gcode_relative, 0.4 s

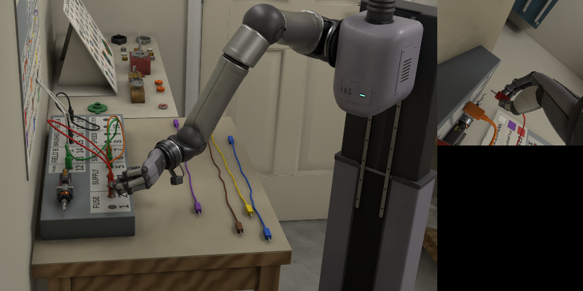R 684 -223 981, 73 -63 -26, 67 74 6, 8, tips 12 27 104, 21 47 106, 5 49 105, -9 36 47. Base. Camera 1588 753 1700, -71 -56 -42, -64 77 5

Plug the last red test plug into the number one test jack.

G91 G1 X1.7 Y0.6 Z-13.5 A0.0 B-0.5 C0.0 S0.0
